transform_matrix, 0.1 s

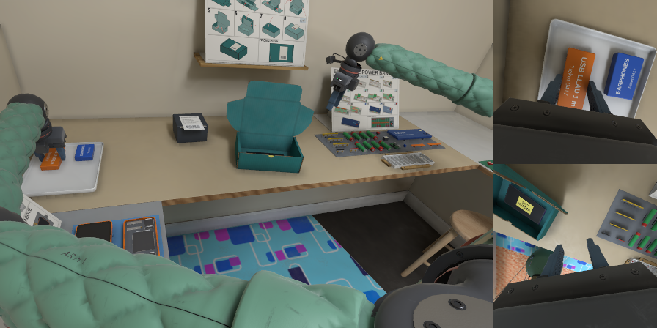R 760 -423 232, 12 5 -99, 33 -95 -1, 44. L 1076 460 22, 34 -10 -93, -27 -96 0, 47. Base. Camera 122 426 600, 66 -51 -56, -54 -83 13
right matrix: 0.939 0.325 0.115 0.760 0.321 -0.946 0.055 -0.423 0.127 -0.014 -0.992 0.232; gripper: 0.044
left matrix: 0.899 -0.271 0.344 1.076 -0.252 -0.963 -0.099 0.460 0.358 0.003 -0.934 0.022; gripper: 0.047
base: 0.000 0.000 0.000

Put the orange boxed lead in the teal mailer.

left matrix: 0.898 -0.271 0.346 1.075 -0.252 -0.963 -0.100 0.460 0.360 0.003 -0.933 0.025; gripper: 0.039
